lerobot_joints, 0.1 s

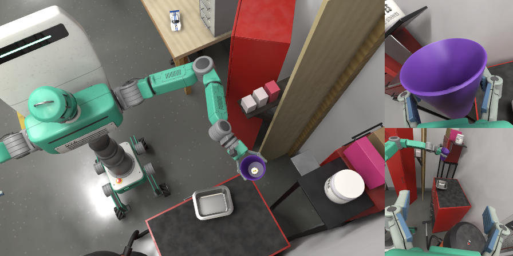R joints 153 72 70 102 -23 -62 146, 399 -296 1495, 32 90 -31, 95 -32 4, 116. L joints 138 77 53 101 43 43 42, 632 599 1303, 93 26 -26, 17 -93 -31, 91. Torso joints 390. Base. Camera 861 274 2584, -37 13 -92, 45 89 -5
{"right_j1.pos": 152.7, "right_j2.pos": 72.3, "right_j3.pos": 70.2, "right_j4.pos": 102.3, "right_j5.pos": -23.2, "right_j6.pos": -62.0, "right_j7.pos": 145.5, "right_grip.pos": 100, "left_j1.pos": 137.6, "left_j2.pos": 76.5, "left_j3.pos": 53.2, "left_j4.pos": 101.0, "left_j5.pos": 43.0, "left_j6.pos": 43.3, "left_j7.pos": 42.4, "left_grip.pos": 78, "t1.pos": 389.9, "forward.pos": 0.0, "left.pos": 0.0, "turn_left.pos": 0.0}

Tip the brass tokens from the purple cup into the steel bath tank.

{"right_j1.pos": 152.7, "right_j2.pos": 72.3, "right_j3.pos": 70.2, "right_j4.pos": 102.4, "right_j5.pos": -23.2, "right_j6.pos": -61.9, "right_j7.pos": 145.5, "right_grip.pos": 100, "left_j1.pos": 133.8, "left_j2.pos": 76.6, "left_j3.pos": 50.9, "left_j4.pos": 106.3, "left_j5.pos": 33.6, "left_j6.pos": 42.7, "left_j7.pos": 44.8, "left_grip.pos": 68, "t1.pos": 389.9, "forward.pos": 0.0, "left.pos": 0.2, "turn_left.pos": 0.0}
